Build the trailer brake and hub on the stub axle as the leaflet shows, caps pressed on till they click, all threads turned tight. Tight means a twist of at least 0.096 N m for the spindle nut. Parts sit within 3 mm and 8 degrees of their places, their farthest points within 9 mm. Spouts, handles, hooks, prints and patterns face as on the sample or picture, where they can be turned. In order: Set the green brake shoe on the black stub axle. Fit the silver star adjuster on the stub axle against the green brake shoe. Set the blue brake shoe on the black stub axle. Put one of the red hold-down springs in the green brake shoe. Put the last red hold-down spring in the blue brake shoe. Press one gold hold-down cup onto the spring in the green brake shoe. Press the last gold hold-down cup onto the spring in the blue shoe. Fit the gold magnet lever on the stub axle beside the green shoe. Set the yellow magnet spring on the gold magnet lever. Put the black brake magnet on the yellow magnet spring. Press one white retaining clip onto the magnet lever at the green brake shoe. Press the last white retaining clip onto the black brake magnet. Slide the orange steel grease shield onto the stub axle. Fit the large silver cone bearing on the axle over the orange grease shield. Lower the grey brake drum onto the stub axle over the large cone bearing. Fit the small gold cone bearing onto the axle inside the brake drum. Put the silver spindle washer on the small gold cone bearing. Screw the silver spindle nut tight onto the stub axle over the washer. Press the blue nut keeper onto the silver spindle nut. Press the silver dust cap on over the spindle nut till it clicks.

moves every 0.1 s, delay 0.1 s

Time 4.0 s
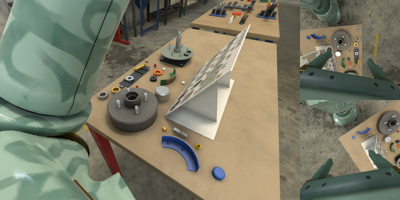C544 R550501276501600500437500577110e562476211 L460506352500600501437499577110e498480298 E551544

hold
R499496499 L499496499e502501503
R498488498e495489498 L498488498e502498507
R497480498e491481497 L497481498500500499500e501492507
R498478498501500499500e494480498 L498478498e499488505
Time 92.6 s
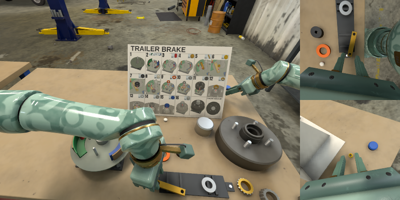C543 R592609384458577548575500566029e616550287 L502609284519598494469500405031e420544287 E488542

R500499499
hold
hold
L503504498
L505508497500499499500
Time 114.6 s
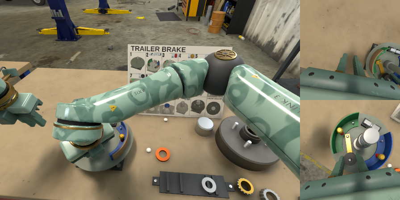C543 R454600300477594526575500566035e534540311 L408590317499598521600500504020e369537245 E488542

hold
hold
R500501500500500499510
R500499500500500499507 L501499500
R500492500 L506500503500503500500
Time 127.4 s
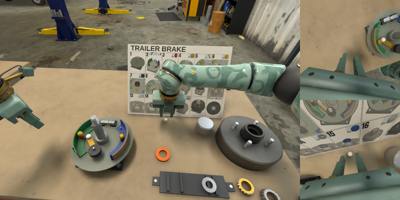C543 R513610346501598518600500493031e580547311 L408589316511598514581500441022e369535245 E488542

R501514502
R500513501
R500510499
R500505499
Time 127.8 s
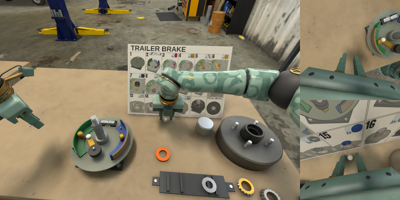C543 R513616347501598517600500494031e579550311 L408589316511598514581500441022e369535245 E488542

hold
hold
R500499500500500500476
hold
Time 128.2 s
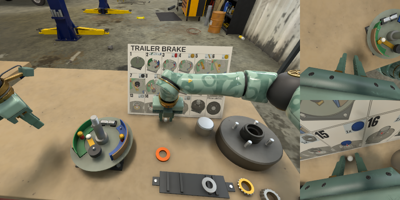C543 R513618347501598517600500493029e579551311 L408589316511598514581500441022e369535245 E488542

hold
hold
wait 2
R500492499
R499482498500499500500
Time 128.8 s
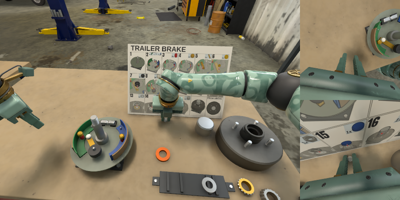C543 R513618347501598517600500494015e579551311 L408589316511598514581500441022e369535245 E488542

R494472491500494500500
R487466481500489500500
R479469470500487499500
R473476462499486499500
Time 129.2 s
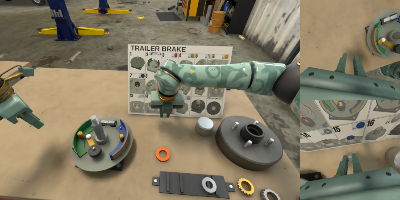C543 R510607342499598518600500502015e580545311 L408589316511598514581500441022e369535245 E488542

R470483459499486500500
R468487457499486500500
R466488458499486500500
R463489461499486501500
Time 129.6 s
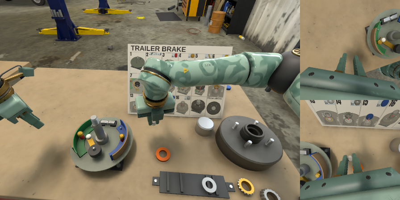C543 R497598325497598517597499524015e572540313 L408589316511598514581500441022e369535245 E488542

R459488465500486501500
R457487469500486500500
R454487475500486500500
R451487481500486501500
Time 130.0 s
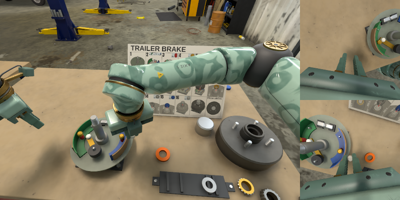C543 R477593307493599516588499547015e549535314 L408589316511598514581500441022e369535245 E488542

R451490486500487501500
R456495488500488501500
R469502492500491501500
R483507496500494501500
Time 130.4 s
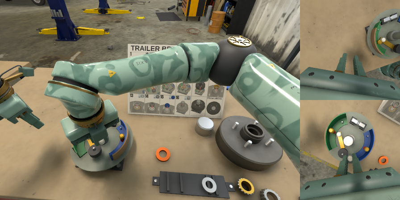C543 R457589301490599514578499563015e533534310 L408589316511598514581500441022e369535245 E488542

R493506499
hold
R500500500500500500500
hold
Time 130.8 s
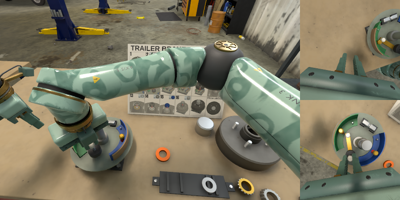C543 R454591300489598513576500566015e531535310 L408589316511598514581500441022e369535245 E488542

hold
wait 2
R501504500
R501508500
R501509500
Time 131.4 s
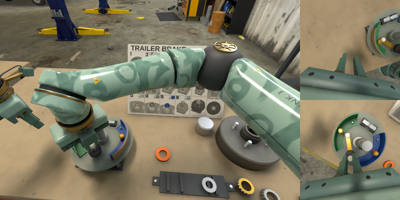C543 R454593300489599513576500566015e531536310 L408589316511598514581500441022e369535245 E488542

R501508499
R500509499
R500511500
R500512501
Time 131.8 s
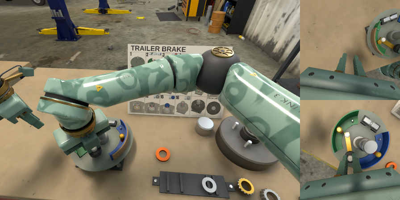C543 R454596300489598514576500565015e531538310 L408589317511598514581500441022e369535245 E488542

R500515501500500500500
R500516501
hold
hold
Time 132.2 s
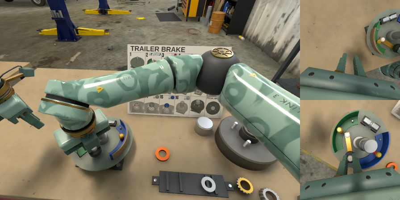C543 R454596301488598514576500565015e531538311 L408589317510598514581500441022e368535246 E488542

hold
R500512501
R500507500
R501502500
R501498500
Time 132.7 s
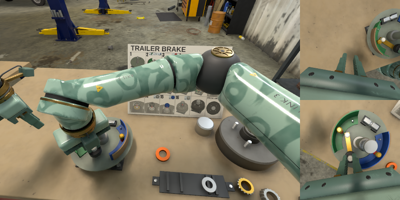C543 R454596300489598514576500566015e531538310 L408589316511598514581500441022e369535245 E488542

R501497500
hold
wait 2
R501498500500500500510
R501498500500500500507
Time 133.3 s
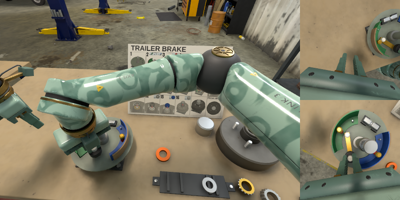C543 R454596300489598513576500566016e531538310 L408589316511598514581500441022e369535245 E488542

R500492499
R501484499 L501500499
R507478500501498501500 L506500495501501500500
R516477501501495501500 L514500491501503499500
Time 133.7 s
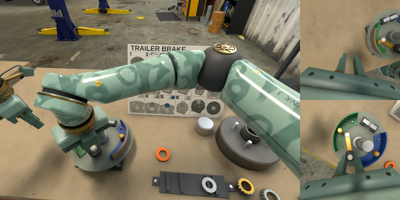C543 R455591300488598513575500566022e533534310 L409589316511598514580500441022e369535244 E488542

R532485503502492502500 L525500484502505499500
R545493504503489503500 L534500478502507498500
R552498504503487504500 L541499475503509497500
R553500504503486504500 L544500474503509497500
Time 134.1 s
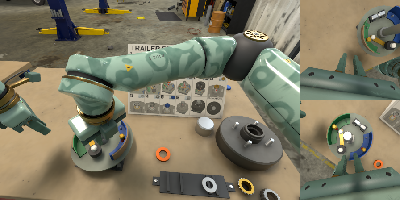C543 R470586302482597515565500576022e554531314 L421589309514598516575500434022e368536243 E488542

R553501504503486504500 L546501474503509497500
R553501504502486504540 L547501475503510496540
R553500504502486504500 L548500477502510496540
R553500504502487504500 L548500478502509496538
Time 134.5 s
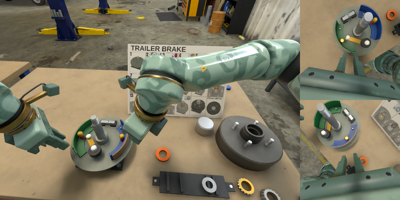C543 R493586304472595515548500588037e584534310 L441590298521596519565501424043e370537249 E488542

R553501504501487504500 L549500481502509496500
R553501503501486504500 L551500485502510495500e521501530
R553501502501487505500 L552501489502510495500
R552501500501488506500 L552500495502509496500
